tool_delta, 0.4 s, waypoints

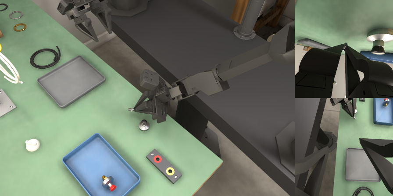R -141 521 643, 40 80 -44, -49 -22 -84, 66. L -31 672 462, -78 62 3, -4 0 -100, 5. Camera 706, 1 80 60, 100 -1 0

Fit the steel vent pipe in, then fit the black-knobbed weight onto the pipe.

R500500500 L468532448485502454495
